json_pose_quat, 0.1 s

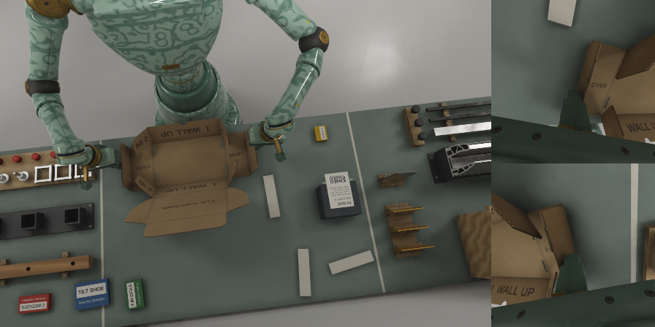R 439 -221 61, 1 31 -95, -2 -95 -31, 0. L 445 243 60, 0 -29 -96, -2 -96 29, 0. Base. Camera 777 156 1160, -24 4 -97, 16 99 0
{"right": {"position": [0.439, -0.221, 0.061], "rotation": [0.155, -0.988, 0.010, -0.003], "gripper": 0.000}, "left": {"position": [0.445, 0.243, 0.060], "rotation": [0.149, 0.989, -0.009, 0.003], "gripper": 0.000}, "base": [0.000, 0.000, 0.000]}

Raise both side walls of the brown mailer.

{"right": {"position": [0.440, -0.220, 0.058], "rotation": [0.159, -0.987, 0.009, -0.003]}, "left": {"position": [0.445, 0.242, 0.058], "rotation": [0.156, 0.988, -0.009, 0.004]}}
